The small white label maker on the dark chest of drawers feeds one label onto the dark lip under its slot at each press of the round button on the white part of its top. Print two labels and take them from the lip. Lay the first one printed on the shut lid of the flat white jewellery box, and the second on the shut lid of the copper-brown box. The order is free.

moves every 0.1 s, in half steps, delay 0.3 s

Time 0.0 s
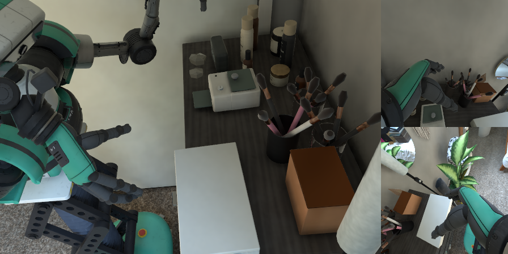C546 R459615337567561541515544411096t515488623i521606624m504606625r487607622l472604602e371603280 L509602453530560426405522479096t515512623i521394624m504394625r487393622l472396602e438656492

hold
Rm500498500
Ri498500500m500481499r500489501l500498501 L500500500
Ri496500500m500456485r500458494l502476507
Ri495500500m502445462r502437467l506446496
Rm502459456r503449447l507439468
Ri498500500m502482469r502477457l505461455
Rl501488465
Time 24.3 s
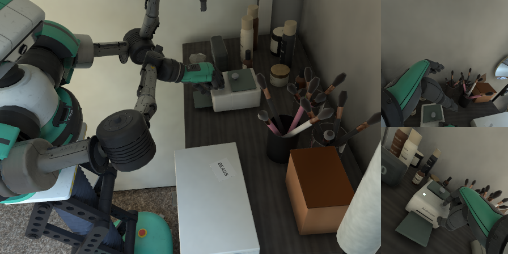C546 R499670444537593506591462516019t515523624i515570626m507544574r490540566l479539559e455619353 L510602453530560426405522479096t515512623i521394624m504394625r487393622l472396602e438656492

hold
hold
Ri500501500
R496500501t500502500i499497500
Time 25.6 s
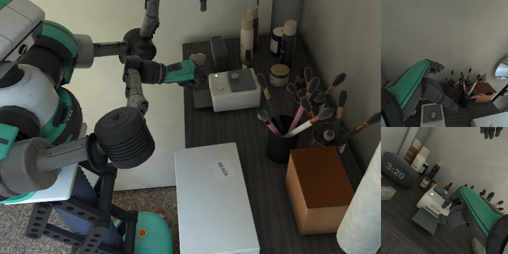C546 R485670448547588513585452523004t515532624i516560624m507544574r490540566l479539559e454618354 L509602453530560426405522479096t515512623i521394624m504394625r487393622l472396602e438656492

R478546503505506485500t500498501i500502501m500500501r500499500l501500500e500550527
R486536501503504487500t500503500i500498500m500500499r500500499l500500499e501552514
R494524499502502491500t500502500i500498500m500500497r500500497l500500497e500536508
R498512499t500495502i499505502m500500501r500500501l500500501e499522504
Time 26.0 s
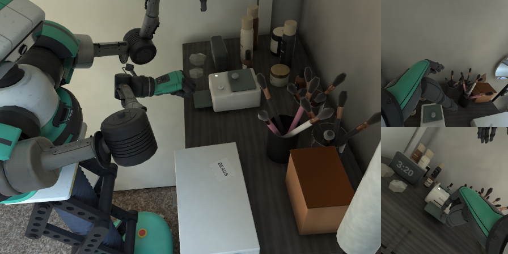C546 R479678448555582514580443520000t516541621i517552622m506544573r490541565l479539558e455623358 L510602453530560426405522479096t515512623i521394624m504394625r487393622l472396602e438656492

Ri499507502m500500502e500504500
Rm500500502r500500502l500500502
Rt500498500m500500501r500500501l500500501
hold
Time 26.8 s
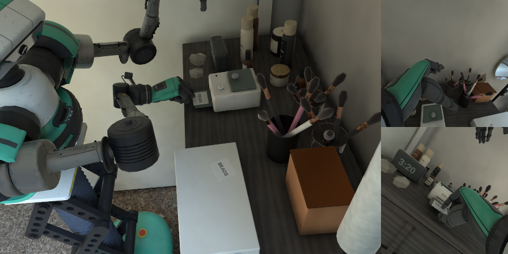C546 R478682449559579514577439518003t515533624i516560625m506544575r490540566l479539560e455631360 L509602453530560426405522479096t515512623i521394624m504394625r487393622l472396602e438656492

R510504500e501510494
R510504500500500502500e501502496
R509502502500500502500
R509504502
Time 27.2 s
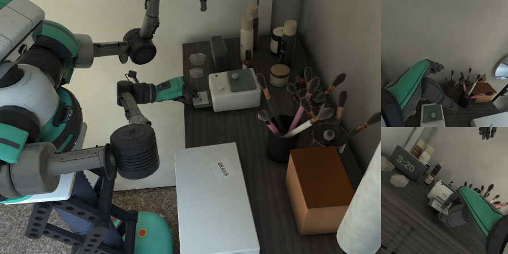C546 R481683449557581513579442518004t515533624i516560625m506544575r490540566l479539560e455635358 L510602453530560426405522479096t515512623i521394624m504394625r487393622l472396602e438656492

R508504500
R500498500
R498496500
hold
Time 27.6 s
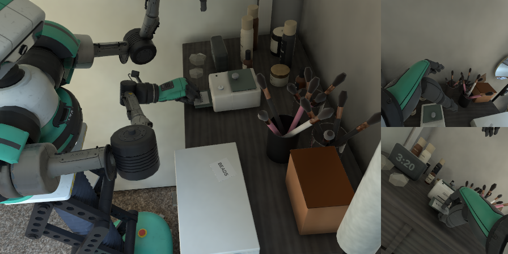C546 R482684449556582513580443518004t515533624i516560625m506544575r490540566l479539560e455635358 L509602453530560426405522479096t515512623i521394624m504394625r487393622l472396602e438656492

hold
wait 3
R496500499
R491500498
R489500498
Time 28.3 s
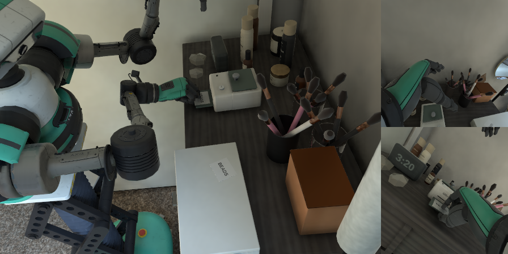C546 R482684449556582513580442518004t515533624i516560625m506544575r490540566l479539560e455635358 L510602453530560426405522479096t515512623i521394624m504394625r487393622l472396602e438656492

R491500498
R492500500
hold
hold
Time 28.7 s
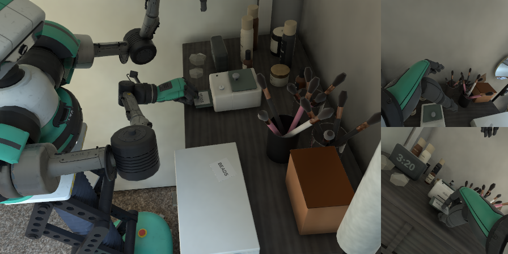C546 R480684449556582513580442518004t515533624i516560625m506544575r490540566l479539560e455636358 L510602453530560426405522479096t515512623i521394624m504394625r487393622l472396602e438656492

hold
R498500499504498489500t499505500i500496500e499512502
R498504499505498476500e497530503
R498506499506500472500t500505500i501496500e495544503
R498506500506500472500t500504500i500496500e493546504
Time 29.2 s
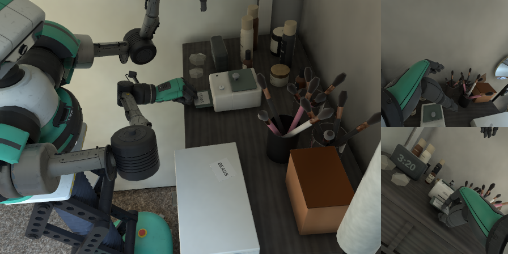C546 R480684449557581514579441518004t515533624i516560625m506544575r490540566l479539560e455636358 L510602453530560426405522479096t515512623i521394624m504394625r487393622l472396602e438656492

R498506500507500476500t500504500i500496500e492542502
R500504498505500478500t500504500i500501500e492536500
R500500498t500501499i500497499
R502492500501498496500t501504498i501493498m500500498r500500499l500500499
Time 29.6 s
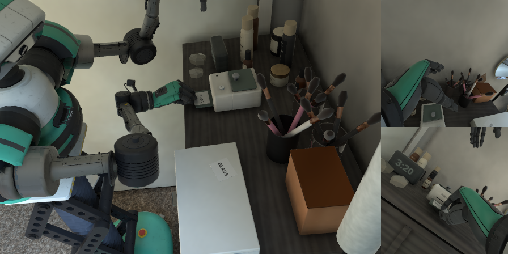C546 R480684449572568517566426516000t515539624i516556626m506544575r490540566l479539560e453646359 L510602453530560426405522479096t515512623i521394624m504394625r487393622l472396602e438656492

R504480499500496498500t501506498i502491498m500500497r500500497l501500497
R504472499500494500500i501493498m500500497
R504464499500490500500m500500497r500500497l501500497
R504458499500488500500t501507498i501493498m500500497r500500497
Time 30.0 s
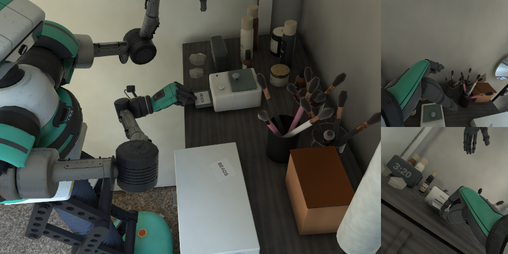C546 R480684449577562519560421515000t515541624i516553625m506544574r490540566l479539560e453648358 L510602453530560426405522479096t515512623i521394624m504394625r487393622l472396602e438656492

R503458497500490500500t501508497i502492497m500500497l500500498
R503462497500492500500t501510496i502490496m500500497r500500497l500501498
R502478500500494500500t501511496i501489495m500500497l500501498e504480489
Rt501507498i501493498m500500497r499500497l500501498
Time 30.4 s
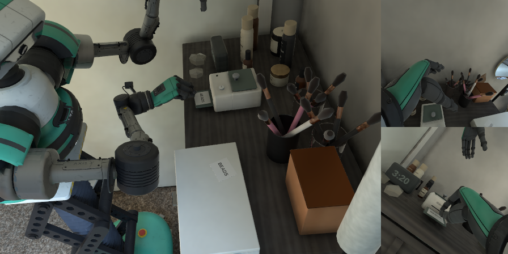C546 R481676449575562524559421519000t515541624i517552625m506544570r491540562l479539556e454643354 L510602453530560426405522479096t515512623i521394624m504394625r487393622l472396602e438656492

Rt500503499i500497499m500500497r499501498
Rt501502499i501497499m500500499r499502500l500501500
R500500500500500502500i500497499m500500501
R494506501498504509500t500499500i500501500m500500502r500500501l501500502
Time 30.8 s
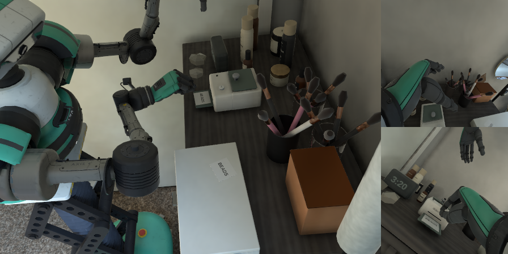C546 R481671449574562527558421521000t515542624i517552625m506544566r490540559l479540553e455640351 L510602453530560426405522479096t515512623i521394624m504394625r487393622l472396602e438656492

R490512500494508518500t500493500i499507500m500500506r500500503l500500503
R486518503493512524500t500489500i499511500m500500506r500499504l501498505
R484520504492512528500i499510500m500500502
R489522505491512531500m500500502r500500502
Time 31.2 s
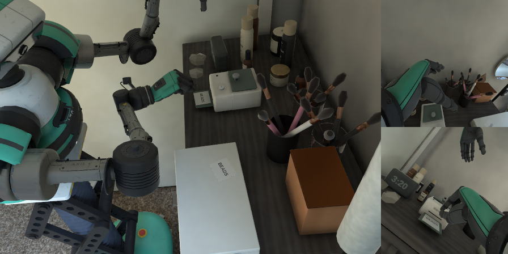C546 R481672449572565525562424521000t515540624i517553626m506544567r490541559l479541554e455641352 L510602453530560426405522479096t515512623i521394624m504394625r487393622l472396602e438656492

R495524503491512531500m500500502r500500502l500500502e496510519
R498522500494508526500r500500502e497506513
R500516500496506517500m500500502r500500502
R500508500498502509500
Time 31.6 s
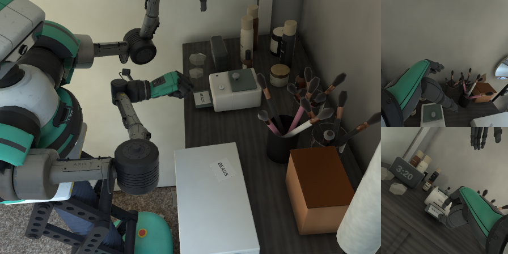C546 R478677449560579516576438519008t515530624i516563625m506544571r490540563l479539558e454644355 L509602453530560426405522479096t515512623i521394624m504394625r487393622l472396602e438656492

hold
Rt500501500
hold
hold
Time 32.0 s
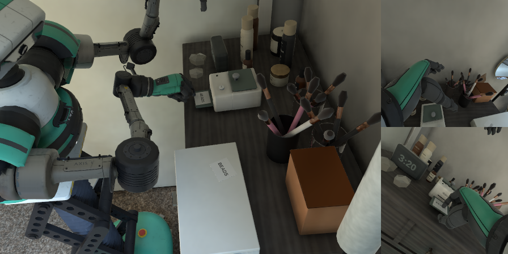C546 R477681449549587510585450518009t515530624i516564625m506544574r490540566l479539560e454645357 L510602453530560426405522479096t515512623i521394624m504394625r487393622l472396602e438656492

R504500501
R506502501
R508504500
R508506500
R507506503
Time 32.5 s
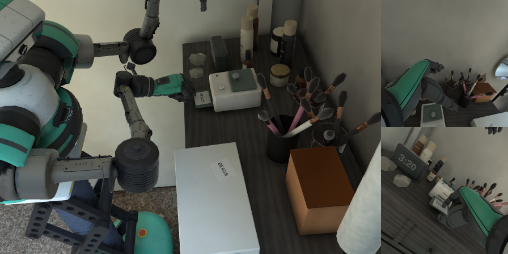C546 R478681449549587510585450518008t515530624i516564625m506544574r490540566l479539560e454645357 L510602453530560426405522479096t515512623i521394624m504394625r487393622l472396602e438656492

R507504503
R506504501
R506504501
R506506501
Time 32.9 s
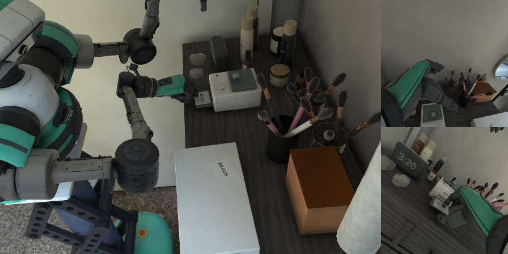C546 R480683450549587510585450518008t515530624i516564625m506544574r490540566l479539560e454646357 L510602453530560426405522479096t515512623i521394624m504394625r487393622l472396602e438656492

R506506501
R506504499
R504504499
R502504500
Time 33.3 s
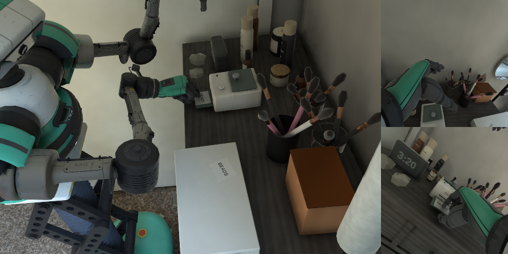C546 R481684450549587510585450518008t515530624i516564625m506544574r490540566l479539560e453646357 L510602453530560426405522479096t515512623i521394624m504394625r487393622l472396602e438656492

R500504500
R502506500t500500501
R500500500t500499501
Ri499499500
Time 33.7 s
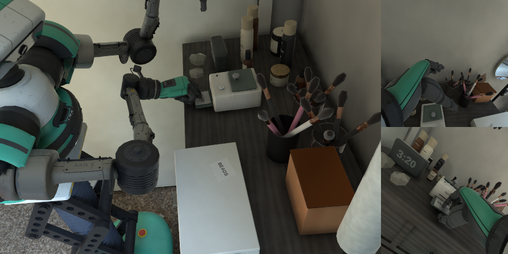C546 R482685450549587510585450518008t515531624i516564625m506544574r490540566l479539560e453646357 L510602453530560426405522479096t515512623i521394624m504394625r487393622l472396602e438656492

hold
R500500500
Rt500498501
hold
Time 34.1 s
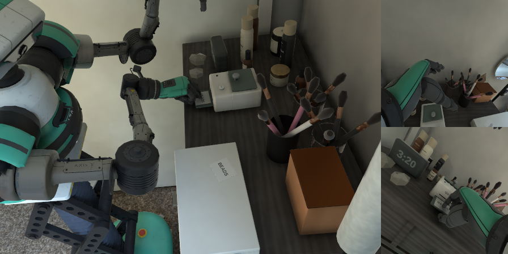C546 R482684450549587510585450518007t515532625i515564626m506544574r490540566l479539560e453647357 L510602453530560426405522479096t515512623i521394624m504394625r487393622l472396602e438656492

hold
R496502499t500497500
R492502500
R487502499t500496500
R485502499
R485502499i500499500
R487502499t500496501
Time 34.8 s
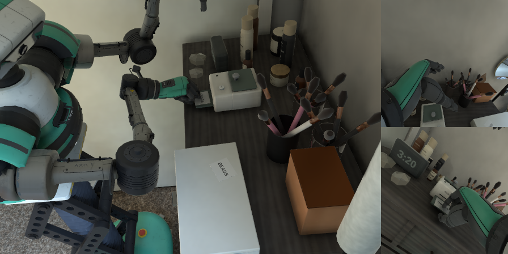C546 R481685450549587510585450518007t515532624i515564626m506544574r490540566l479539560e453647357 L510602453530560426405522479096t515512623i521394624m504394625r487393622l472396602e438656492

R492502500
Rt500495501
Ri500498499
hold
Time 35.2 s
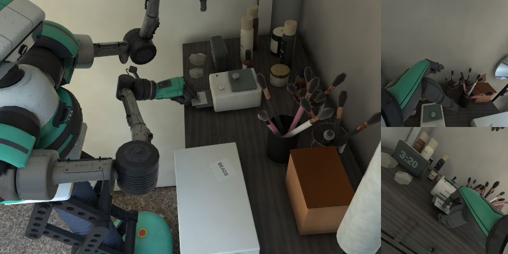C546 R478685449549587510585450518008t515531624i515565626m506544574r490540566l479539560e453647357 L509602453530560426405522479096t515512623i521394624m504394625r487393622l472396602e438656492

R500502500500502500500t500500501
R500502500502502491500t500503500i500501500
R502504500504502481500t500504500
R502504500504502474500t500504500e495516505
